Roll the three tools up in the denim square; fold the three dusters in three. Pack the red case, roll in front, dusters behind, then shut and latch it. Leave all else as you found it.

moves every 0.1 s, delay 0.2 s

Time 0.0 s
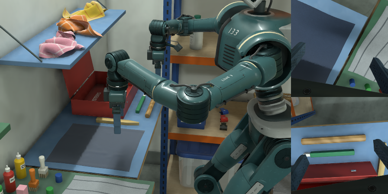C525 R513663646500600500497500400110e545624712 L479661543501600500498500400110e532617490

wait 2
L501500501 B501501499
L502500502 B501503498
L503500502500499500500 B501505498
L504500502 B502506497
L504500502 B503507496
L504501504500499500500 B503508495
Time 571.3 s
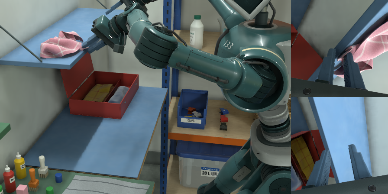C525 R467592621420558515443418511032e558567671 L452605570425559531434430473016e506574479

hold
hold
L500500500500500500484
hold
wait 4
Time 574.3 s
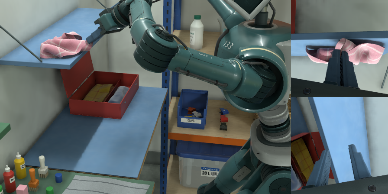C525 R467592618419557515444418510032e557566669 L455597565426562527457487411002e507575477

R499500496 L500496493511489496500e502499496
R499501495 L500496493511489495500e503497496
R499501495 L500496493511489495500
R499500495 L500497493511489495500
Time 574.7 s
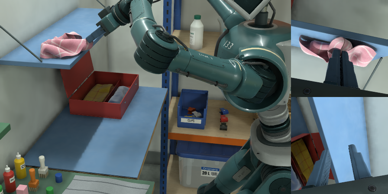C525 R466592617419557515444418510032e556565668 L455595562426562525473506404002e507576476

R499500495500500501500 L499497492511489495500
R499501495 L499497492512489496500
R498501494 L500497492511490496500
R498501494 L500498492511490495500
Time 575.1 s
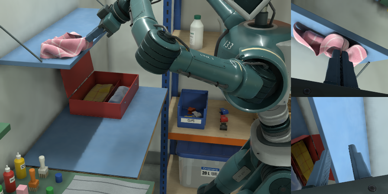C525 R466592615419556515445417510032e554565667 L455594559427564523491524403002e508575474

R499501494 L499498492511489495500
R499500494 L498498492511489495500
R498500494 L498499492511489496500
R498501494 L498499491512488496500
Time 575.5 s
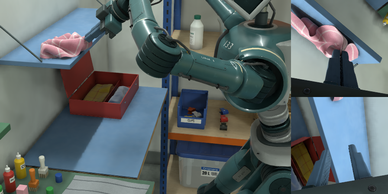C525 R465592612419556515445417510032e553564665 L455593556427565522508540409002e508577472

R498501493500500501500 L498499491512487496500
R498501493 L498499491511487496500
R498501492 L498500491511488497500
R497501492 L498500491512488497500
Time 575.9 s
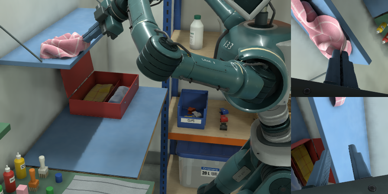C525 R464593609418556515445417510032e551564663 L454592552428566520527554421002e508578470

R497502491 L497500491512487496500
R497502491e496496493 L497499490512487496500
R497502491500500501500e496496492 L497499490511488497500
R497502490 L497500490511488497500
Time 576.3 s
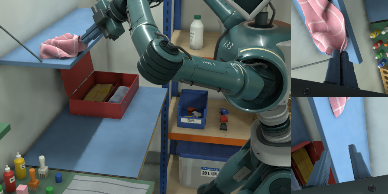C525 R463593605418556515445417510032e548563660 L453592548427566518544565438002e509579468

R496503490 L496501490512487496500
R496503490 L496500489512487496500
R497503489 L496500488512487497500
R497502489 L496500489512487497500
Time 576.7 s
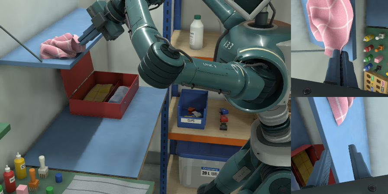C525 R462594601418555515446416510032e546562656 L452592543427567516557572460002e509581466

R496502490 L496500490511488497500
R498501494 L498500494506493498500
L499500498502498499500
R500500500
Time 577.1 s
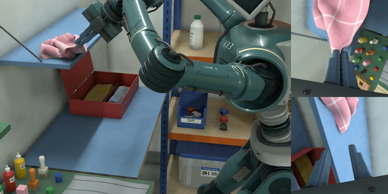C525 R460595597418555515446416510032e543562653 L450592538428568514566573485002e510583464

L500500500
hold
hold
R500502500500498500540
R500505500500496500540
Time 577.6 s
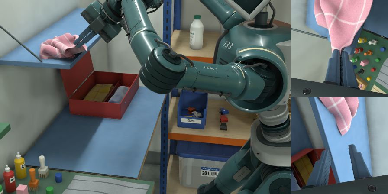C525 R460596596418555515446416510032e543562652 L450592538428568513567573488002e510583464

R499507499500496500540
R498508499500496500536
R497508499500496499500
R497508499500496499500
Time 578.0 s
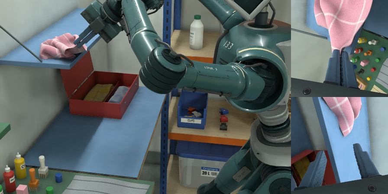C525 R460597596417555512446416508051e543563654 L450592538428568513567573488002e510583464

R496509499500496499500
R495511499500496499500
R492512499500495499500
R488514499499494499500
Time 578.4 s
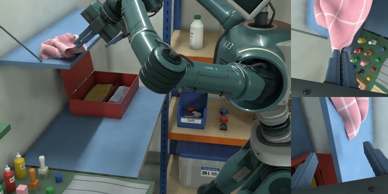C525 R458601595417556507444417504078e542566656 L450592538428568513567573488002e510583464

R484514500499494499500
R482511500500495500500e494507499
R482506499500497500500e494503495
R483503498
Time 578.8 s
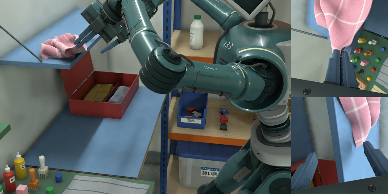C525 R453607595418557500443418500078e540570657 L450592538428568513567573488002e510583464

R485501499
R488501500
R493503499
R498505499
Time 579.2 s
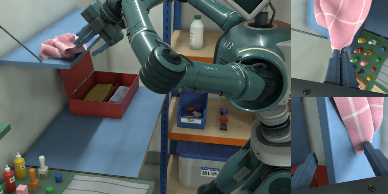C525 R446609595418557498443418499078e537572654 L450592538428568513567573488002e510583464

R499508501
R500509501
R500506500
hold
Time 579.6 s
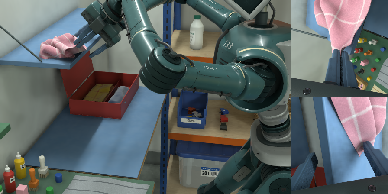C525 R444611595418557498443418499078e536573654 L450592538428568513567573488002e510583464

hold
R500502500
R499503500
hold
R500503500500500499497
R501503501500501499500
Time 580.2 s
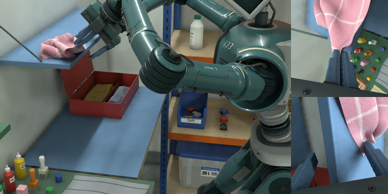C525 R444612595418557497443418499079e536574654 L450592538428568513567573488002e510583464

R502503501500502499496
R505503500501503499500
R509504500500503498497
R511503500500503498500
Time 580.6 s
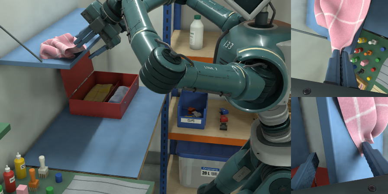C525 R444612595417556499444417500074e536574654 L450592538428568513567573488002e510583464

R513503499500503498496
R516503499500503498500
R518503499500503498497
R521503498501503498500
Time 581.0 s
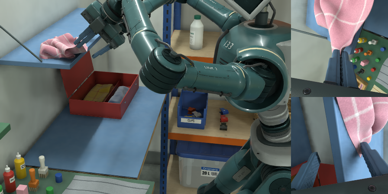C525 R448612594417556502444417502069e537572654 L450592538428568513567573488002e510583464

R521503498
R513503499500501499500 L500500500
hold
R501503500500501498500
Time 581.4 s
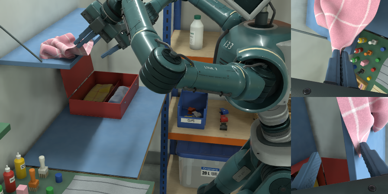C525 R457611594418556505444417504067e539570655 L450592538428568514567573488002e510583464

hold
hold
R498497501500498499493e503496501
R496493501500496499491
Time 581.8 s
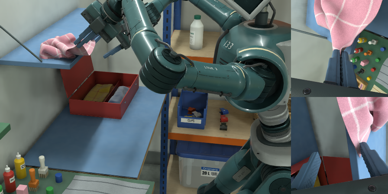C525 R458611594418556506444417505067e539570655 L450592538428568513567573488002e510583464

R494492501500495499500
R492496500500495500500
R491499500500496500500
R492500500500496500496
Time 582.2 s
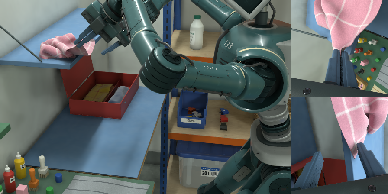C525 R456609594418557502443418502058e540569656 L450592538428568513567573488002e510583464

R495501500
R498503500
R499504500
R499504500
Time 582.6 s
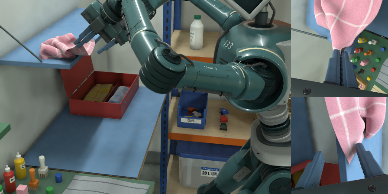C525 R453609594418557498443418498054e540570657 L450592538428568513567573488002e510583464

hold
R500502500500500499496
R502502500
R505502500500500499495
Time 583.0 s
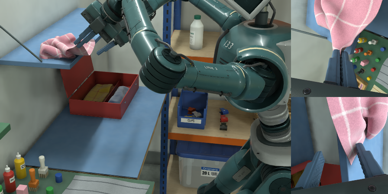C525 R453610594418557498443418498055e539571657 L450592538428568513567573488002e510583464

R508503500
R509503501
R508503501500500499500
R507502500500500499490
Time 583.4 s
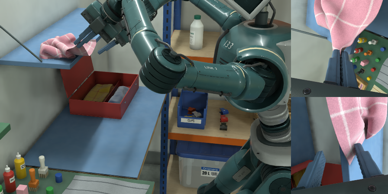C525 R455610594418557498443418499051e540571658 L450592538428568514567573488002e510583464

R504501500
R500502500500500498491
R498501500
R498501500500500498491
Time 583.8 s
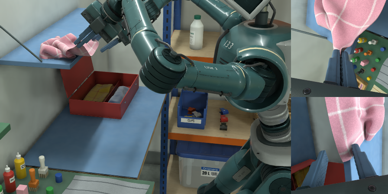C525 R457609594417556497444417499042e541570659 L450592538428568513567573488002e510583464

R497500500
R498502500
hold
R499502500501500499497
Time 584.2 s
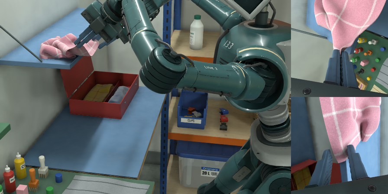C525 R456607594417556497444417499026e541570658 L450592538428568513567573488002e510583464

hold
R500502500500500499496
R500500501
R501498501500500499495
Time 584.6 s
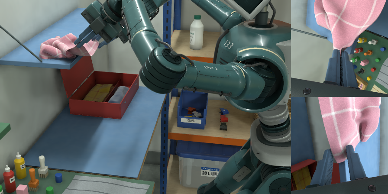C525 R456607594418557497443418498024e541570658 L450592538428568513567573488002e510583464

R501495501
R501495501
R501496500
R500498500
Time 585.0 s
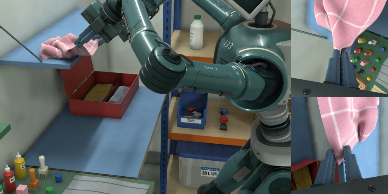C525 R456606594418557497443418498016e542569658 L450592538428568513567573488002e510583464

hold
hold
hold
hold
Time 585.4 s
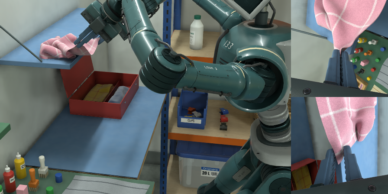C525 R456604594418557497443418498016e542569658 L450592538428568513567573488002e510583464

R500499499500500500497
R500498498500500500496
R500498499500500500508
hold
R500500500
hold
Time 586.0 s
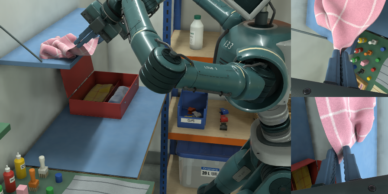C525 R456604594418557497443418498014e542569658 L450592538428568513567573488002e510583464

hold
hold
R500501500500500500486
hold
R500500500
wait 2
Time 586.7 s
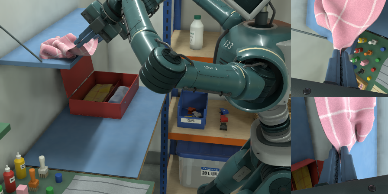C525 R456604594418557497443418498003e542569658 L450592538428568513567573488002e510583464

hold
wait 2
R509492503500504495500 L506502500500500498500
R518483507500507491500 L513505500499500496500
R522482507500508490500e510482494 L518505499499500496500
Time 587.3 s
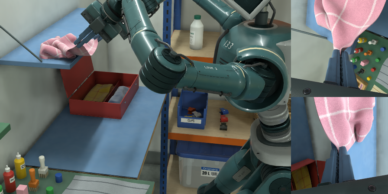C525 R456604594418557497443418498002e542569658 L450592538428568513567573488002e510583464

R523488506500508489500 L520504500499500495500
R526495504499507488500 L521505499499499493500
R528500503498505488500 L524506500498500491500
R531502502498504488500 L528505500498500490500e503493500
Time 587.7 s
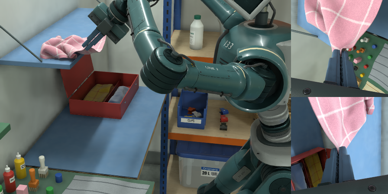C525 R465597596427568506432427506002e546562656 L457594538432573513571569487002e511582463

R532502501499504488500 L530505500498500490500
R532501501499504488500 L530506499498500490500
R531502502498504487500 L529507500498500489500
R531506503498502487500 L529510502498500488500
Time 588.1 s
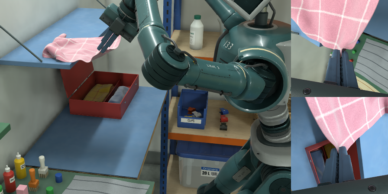C525 R478598597441580508421440512002e549560657 L469596538443582511580558485002e512580463

R530510504498501488500e507500508 L529513503498500488500e501493502
R529515505498500488500e507503510 L529517504498500488500e503490501
R529520506498500488500e505507511 L529519504498500488500e500495503
R526523506498500487500e502510511 L525521505498500488500
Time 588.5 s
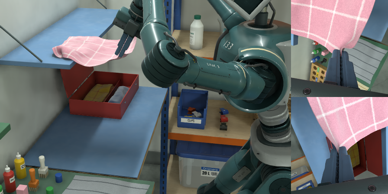C525 R492600599457590508411456516002e551559660 L482601538458590508589543484002e512578464

R522524505497500487500e500511509 L522523504497500488500
R519524504497500487500 L519524503497500487500
R517524504498500488500 L517524503498500487500
R515525503498500488500 L515526503498500487500
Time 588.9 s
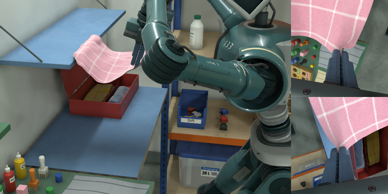C525 R504610601475597504405474517002e553563664 L494610540474597505595526483002e511578466

R514527502498500487500 L514527502498500488500
R513528502498500487500 L512528501498500488500
R511529502498500488500 L511529501498500487500
R509531502497500488500e493514503 L509531501497500487500
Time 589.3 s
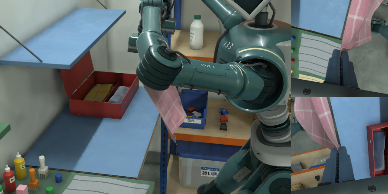C525 R511621602493600501402493518002e551569667 L501621541493600501598507482002e508583468

R507529502497500488500 L507530501497500489500
R504517501 L504518501499500493500
R501506500500500498500
hold
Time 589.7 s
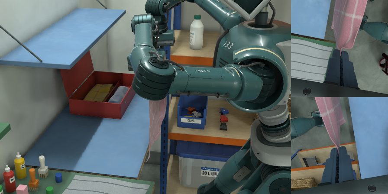C525 R515634603512599497402512518002e547576668 L505634542512599498598488482002e505590469

hold
L499500500
hold
hold
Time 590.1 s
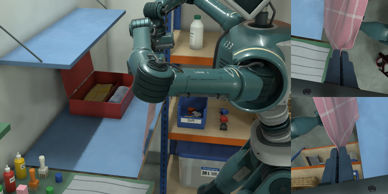C525 R515636603514599497403514518002e547577668 L505635542514599498597486482002e505591469

hold
hold
hold
hold
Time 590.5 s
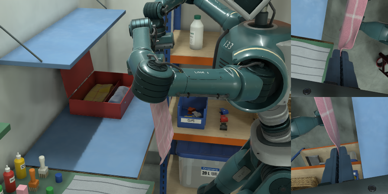C525 R515636603514599497403514518002e547576668 L505635542514599498597486482002e505591469

hold
hold
hold
hold
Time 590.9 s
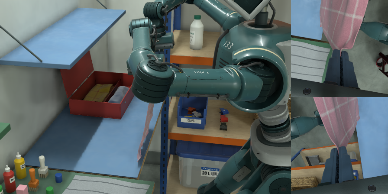C525 R515636603514599497403514518002e547576668 L505635542514599498597486482002e505591469

hold
hold
hold
hold
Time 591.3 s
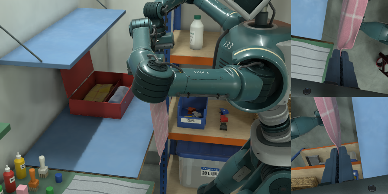C525 R515636603514599497403514518002e547576668 L505635542514599498597486482002e505591469

hold
hold
hold
hold
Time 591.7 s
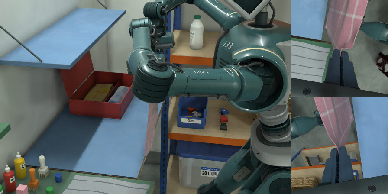C525 R515636603514599497403514518002e547576668 L505635542514599498597486482002e505591469

hold
hold
hold
R500515500500500498500 L499515499501500498500e501505495
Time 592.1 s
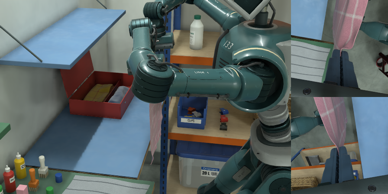C525 R515636603514599497403514518002e547576668 L505635542514599498597486482002e505591469

R500530501499500497500 L499531499503499496500
R499536501499500496500 L498536499504499496500
R498534501499500497500 L497534499504499496500
R497532501499500497500 L497533499503499496500
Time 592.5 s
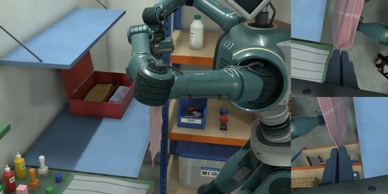C525 R515642603516599497403516518002e545580669 L505642542517599500597483483002e505594468

R496531501499500497500 L496531499503499496500
R495529502500500496500 L495529500504499496500
R495527502500500496500e492512496 L495528500504499496500
R495526502499500497500e492510494 L495526501504499495500
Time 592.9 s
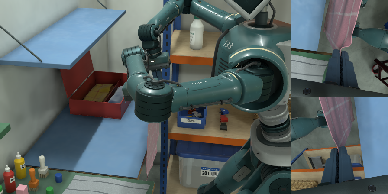C525 R514657604521598496404522517002e541588668 L504657542523597506596478483002e505603465

R493524501499500497500e492513495 L493524501503499496500
R491522502e493514496 L491522502502500498500
R488521502e493512495 L488521503
R484521503 L485521503
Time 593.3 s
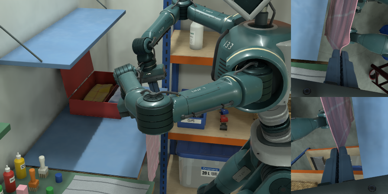C525 R511669605527596495405527517002e537593666 L501668542530595512595473483002e506611464

R481520504 L481520503
R478519504 L477519504
R475517505 L475517505
R474516505 L474516505
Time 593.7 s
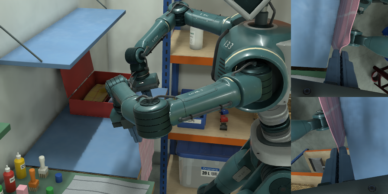C525 R504678606527596495406528517002e534599663 L495678543530595512594472482002e505615467

R473516505 L473515505
R472514505 L472514505
R472512505500500501500 L472513505500500501500
R470512505501500504500 L470512506500500504500
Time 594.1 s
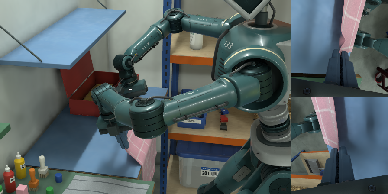C525 R493685608528596495406528517002e530605657 L483685545530594512594472482002e502618474

R467512506501500508500 L467511506501500508500
R465511507501500510500 L465510506502500510500
R464510507502500510500 L464510507502500510500
R466508506502500509500 L466508507501500509500
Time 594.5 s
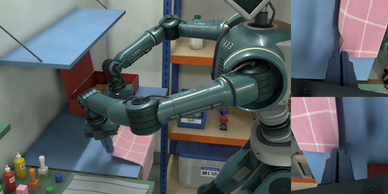C525 R480691610522597496404523517002e526610651 L470691548525596513596477482002e500621482

R470505506502500509500 L470505506501500509500
R475503505502500508500 L475502505502500508500
R479502503501500506500 L479501504501500506500
R482501503501500505500 L483501503501500505500
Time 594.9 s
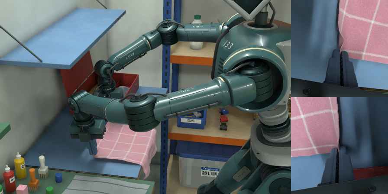C525 R465694613509600498402509518002e523613645 L455694551512598515598491482002e499622489

R486500503501500505500 L486500503501500505500
R492499502 L492499501
hold
hold
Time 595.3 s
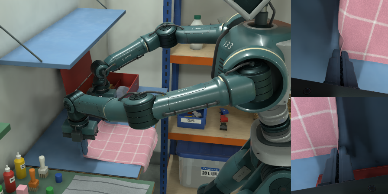C525 R457695615501600500402501518002e522614641 L447695552504598517598499482002e498623493

hold
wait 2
L500501500
hold
hold
